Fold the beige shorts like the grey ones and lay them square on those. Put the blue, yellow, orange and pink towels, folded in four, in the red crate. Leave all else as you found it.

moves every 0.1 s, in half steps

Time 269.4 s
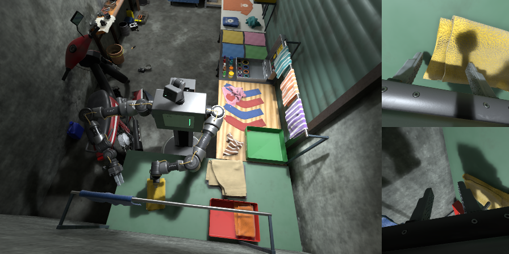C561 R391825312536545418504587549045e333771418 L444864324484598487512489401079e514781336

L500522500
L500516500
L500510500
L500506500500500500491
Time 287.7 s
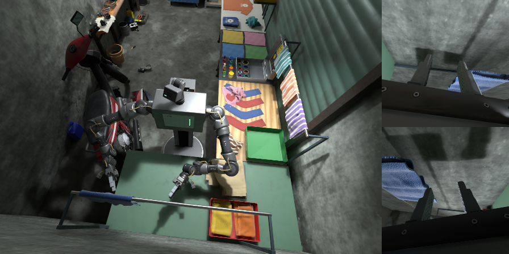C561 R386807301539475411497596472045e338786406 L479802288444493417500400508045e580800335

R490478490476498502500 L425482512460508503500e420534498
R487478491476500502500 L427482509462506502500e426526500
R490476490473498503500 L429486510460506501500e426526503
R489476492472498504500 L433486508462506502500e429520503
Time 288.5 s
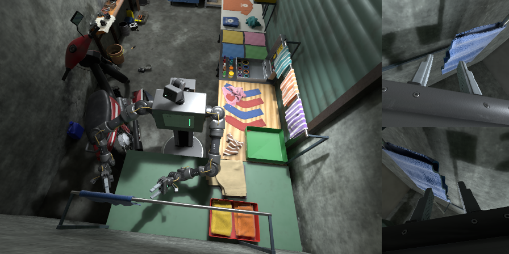C561 R381797297544445429494578437045e345797396 L449795291438450440506421561045e550809336

R491486496484500501500e517530490 L465494504477504501500
R497490498492500501500 L482498501488502499500
R500496500
R502498501 L502500501500500500500
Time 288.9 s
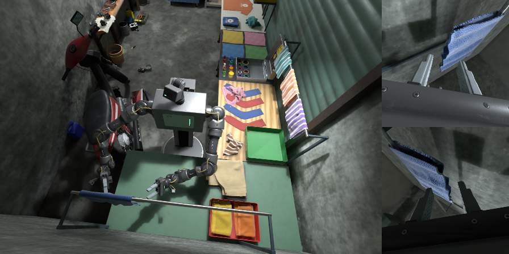C561 R380795297544442432494574433045e347800395 L445795291437445445506426567045e544810337

hold
hold
R508482486499498502497 L493484485497500500497
R517464473496496505500e503494485 L487470473496500499493
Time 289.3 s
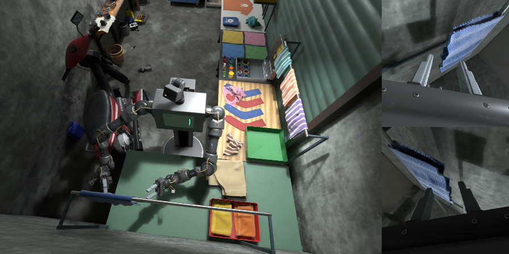C561 R381793295545442433494573432045e347800394 L444793289437444445506427568044e543810337

R521454464495494506500e506494482 L485460467494500501500
R520456465495494506494e506488478 L485462467
R518458469495494506500 L485464469496500502500
R516462475496494505500 L488466476496500499500
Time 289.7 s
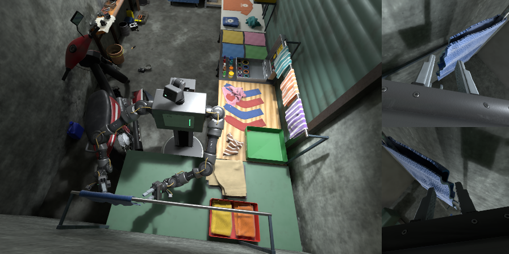C561 R384785289550441436494571430036e349798389 L441786283438443447507428569038e539805335

R512468484 L492470484
R505472494 L496474495500500500497
R501476498 L498476499500500500497
R500474500 L498474499
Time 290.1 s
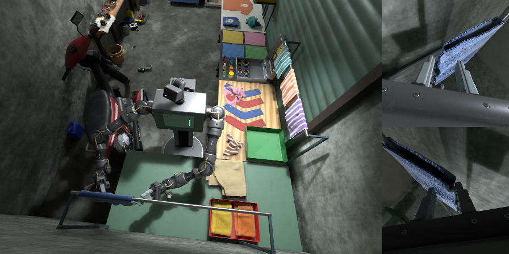C561 R386778286552441438494570429036e348795388 L440780281437442448506429570035e539802334

R503476500 L498476499
R504478498 L497478498
R505480496 L495480496
R506484495 L495482496
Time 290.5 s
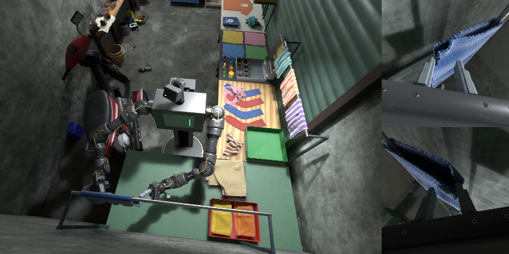C561 R387774286552442438494570429036e347792388 L439776281437442448506429571035e539799333

R505486494 L494486495
R506486495 L494488495
R505490496 L495492496
hold
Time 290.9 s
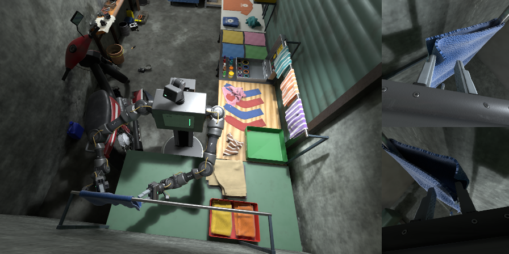C561 R387772285552441438494570429036e347791388 L438774280437442448506429570035e538797332

hold
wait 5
R500498503500500500494 L504514501
R500496503500500500488 L506528502e496512505
R500496503 L506536502
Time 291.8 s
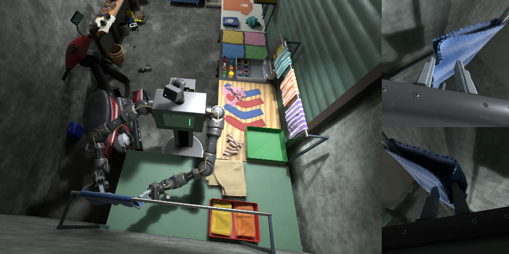C561 R387771285552442438494570429024e347791388 L439777280437442448506429571035e538799333

R500496503500500500494 L506532502
R501496506 L505522496
R501496506499500502494 L503506492
R501496506 L501492496
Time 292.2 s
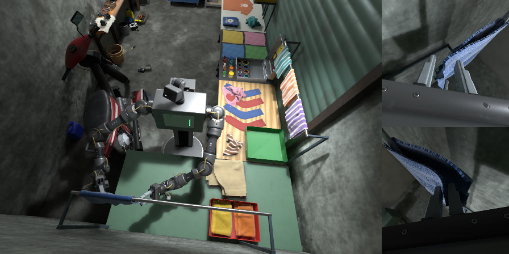C561 R388771286552442438494570429012e346790389 L439781279437442448507429570035e537801334

R499496504500500500496 L501484498
R500496503 L501480498
R500496503500500500495 L500478500
R502496504 L498478499
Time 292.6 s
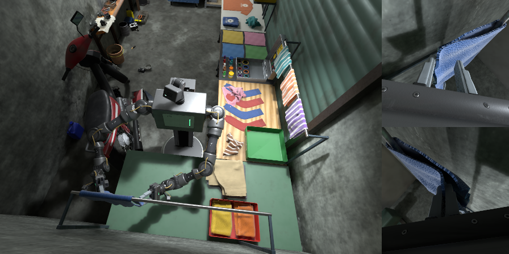C561 R387770287552442438494570429003e346790389 L439777279437442448506429570035e538799333

R501496506 L497482498
L494486498
L494488498
L496490499
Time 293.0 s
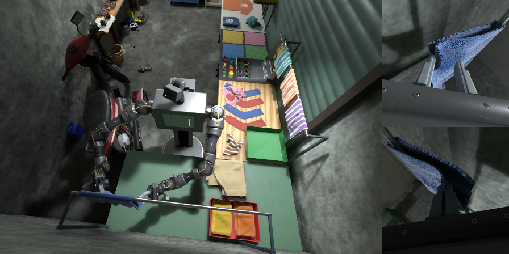C561 R387770287552442438494570429003e345789390 L438774278437442448506429570035e538797332

hold
hold
hold
hold
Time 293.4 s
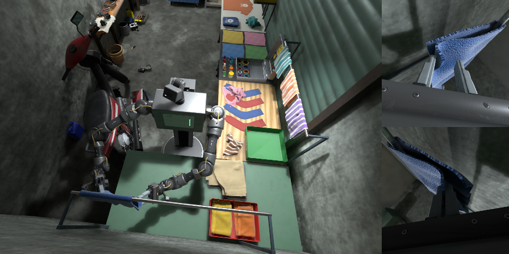C561 R388770287552442438494570429003e345789390 L438773278437442448506429570035e538797332

R500500500
hold
hold
hold
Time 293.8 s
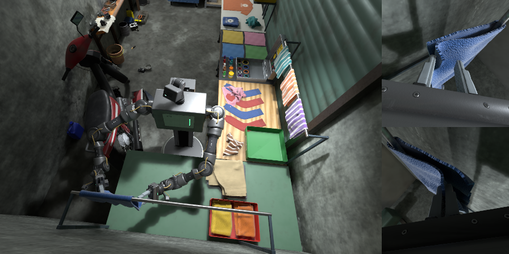C561 R387770287552442438494570429003e345789390 L438773278437442448506429570035e538797332

hold
hold
hold
L501502498500500500494
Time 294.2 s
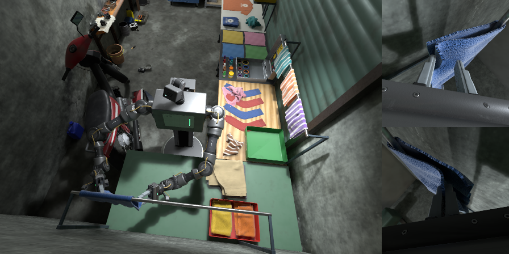C561 R387770287552442438494570429003e345789390 L438773278437442448506429570035e538797332

L501502496500500500487
L499502494
L498502496500500500486
L500504497
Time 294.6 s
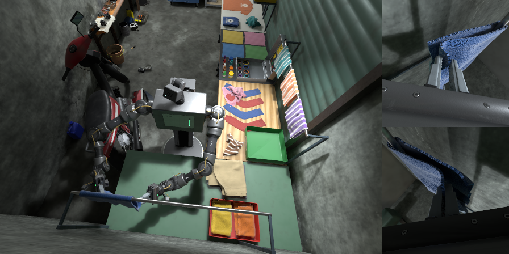C561 R387770287552442438494570429003e345789390 L438774277437442448506429570015e537797333

L500504497500500500494
L501502496
L499502494500500500495
L499504494
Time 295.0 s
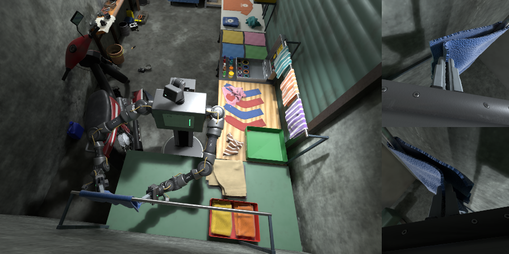C561 R387770287552442438494570429003e345789390 L438775276437442448506429571003e536798333

hold
hold
hold
hold
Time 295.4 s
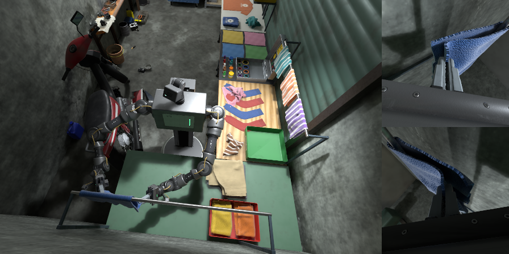C561 R387770287552442438494570429003e345789390 L438775276437442448506429570003e536798333

R501498506501500498500 L502496507502500501500
R502498511503502500500 L504492518
R504496518504502498500 L506486529503500500500
R505494524504502498500 L507482537504500498500e524482488
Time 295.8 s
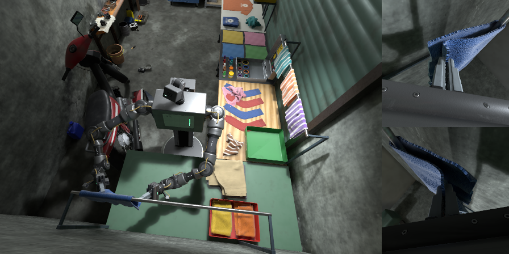C561 R388769289551442436494571430003e344788392 L438774279437443447506428570003e538797332

R506494526504502498500 L509480541506500499500e524480488
R504494525504502498500 L509480541504500501500e521482491
R504494525505502496500 L508482540504500501500
R504494522505502496500 L507480537504500501500
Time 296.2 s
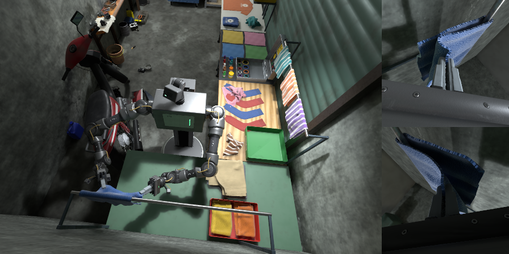C561 R389768295548443433494574433003e341786397 L440769288437445444506426567003e543794330

R505494521504502498500 L506484532
R504496515 L505488524503500500500
L503494512
hold
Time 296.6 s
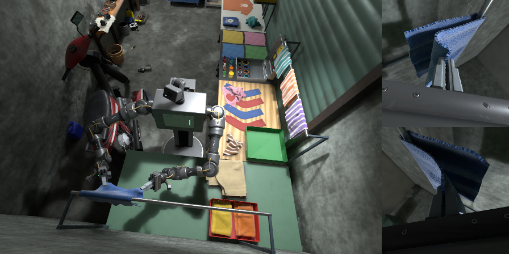C561 R389768297547444432494575434003e340785401 L441767293437446444506424565003e544793330

hold
hold
hold
hold
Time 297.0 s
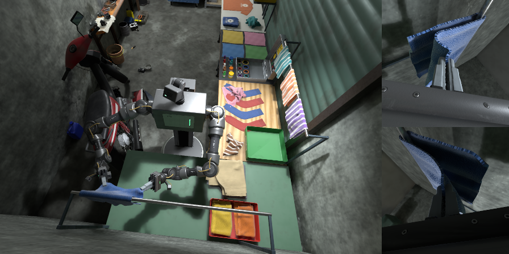C561 R389768297548444432494575434003e340785401 L441767293437446444506424565003e544793330

hold
hold
hold
hold
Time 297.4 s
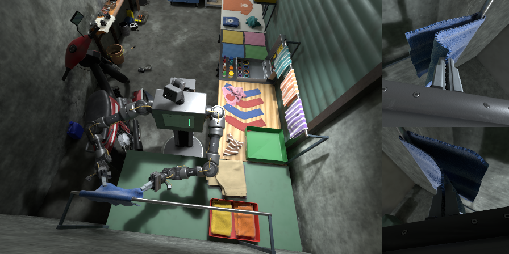C561 R389768297548444432494575434003e340785401 L441767293437446444506424565003e544793330

hold
hold
hold
hold
hold
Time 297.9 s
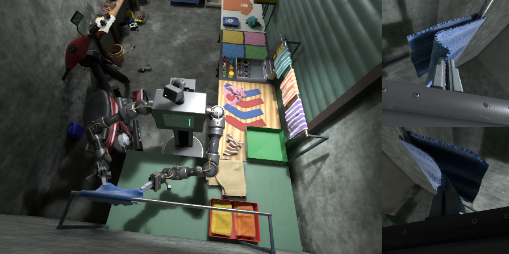C561 R389768297548444432494575434003e340785401 L441767293437446444506424565003e544793330

R503482512503502500500 L505484511
R508464523504502498500 L511464523503502500500
R515440538504502498500e481460536 L520440537504502498500
R520426547504502498500 L527426544504502498500
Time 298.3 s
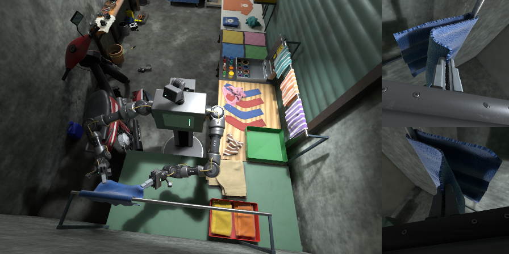C561 R390763300546445431494576435003e337780405 L442763295437447443506424564003e547789328

R524418545504502498500 L530420544506502499500e528446486
R526418539505502496500 L532418538506502499500e525440486
R528420533507502498500 L532418531506500499500e525438489
R532418528510504497500 L536418526508500499500e530436490
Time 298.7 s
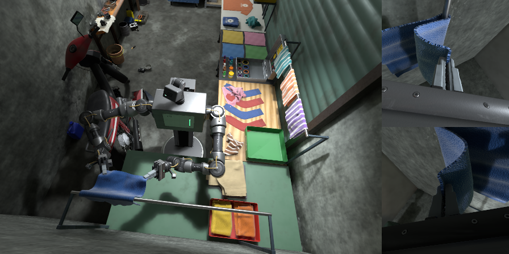C561 R396744309543446428495579439003e334773413 L449744304436451442505421561003e553777326

R537416524510504497500 L542416523510500500500e538428495
R542416523510504497500 L546414521510500500500
R547416520510504497500 L549414518510500500500
R548418515511504495500 L548418515510500500500
